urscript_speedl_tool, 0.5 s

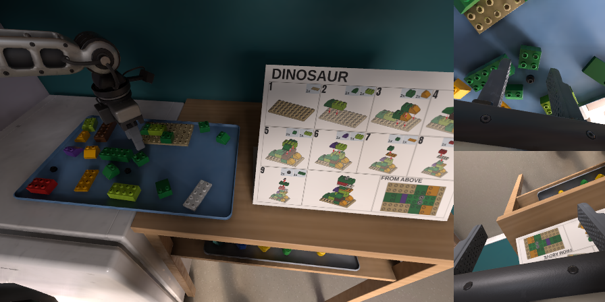R 351 201 61, 0 100 0, -97 0 26, 110. L -231 352 383, 0 100 0, 65 0 -76, 44. Base. Head 15 46. Camera 433, 0 72 70, 100 0 0

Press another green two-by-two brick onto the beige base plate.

speedl(in_tool([0.000, 0.000, 0.000, 0.00, 0.00, 0.00]), a=5) # right
rq_move(0) # right
speedl(in_tool([-0.009, 0.002, 0.026, -0.01, -0.01, -0.09]), a=5) # left
rq_move(152) # left
set_base([0.000, 0.000, 0.000])
set_head([0.00, 0.00])
